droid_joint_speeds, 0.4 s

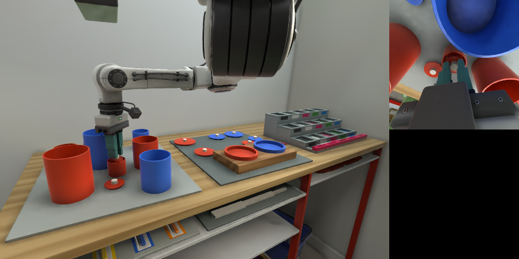R joints 29 81 -98 132 78 -90 48, 688 200 81, 0 0 -100, 83 -56 0, 16. Torso joints 451. Base. Camera 58 180 316, 90 -34 -26, -35 -94 2

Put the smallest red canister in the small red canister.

[0.00, -0.04, -0.06, -0.01, -0.07, 0.02, -0.01, 1.00, 0.000, 0.000, 0.000, 0.000]
